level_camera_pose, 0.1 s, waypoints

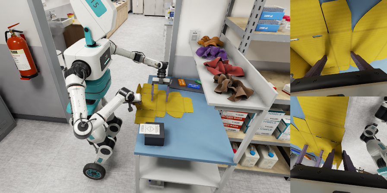R -42 758 969, 23 75 62, -97 21 11, 32. L 128 782 1051, -6 86 -50, 99 0 -11, 99. Base. Camera 1621, 1 58 81, 100 -2 0
R489689492523575562403521511032 L532695513494586450599500489099 B500500500

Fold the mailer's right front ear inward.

R489690494523575562403521511025 L532699512494587451599500489100
